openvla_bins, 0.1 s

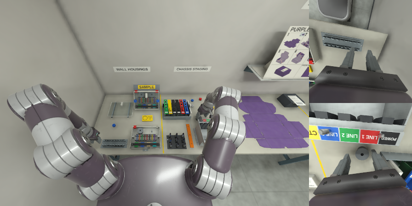R 384 109 914, 1 63 78, -96 21 -16, 64. L -382 249 730, 1 62 78, -100 1 0, 37. Base. Head 0 52. Camera 846, 0 -62 -78

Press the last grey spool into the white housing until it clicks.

127 128 131 129 128 128 173 128 128 128 128 128 128 100 128 128 128 128 128
